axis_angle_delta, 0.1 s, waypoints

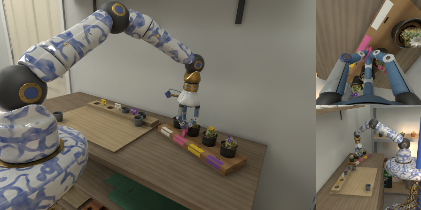R 549 -227 85, -6 2 -100, 93 -35 -6, 0, tips 0 -10 147, 6 3 146, -6 3 146. Base. Camera -167 -523 435, 81 49 -33, 53 -84 5

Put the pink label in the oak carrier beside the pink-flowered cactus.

position: 0.0 0.0 -0.4; rotation: -0.82 -0.56 -0.13 0.6; gripper: 0.0; thumb: -0.1 1.5 -0.8; index: -1.1 -1.4 -1.0; middle: 0.9 -1.0 -0.7
base: 0.1 -0.1 0.0
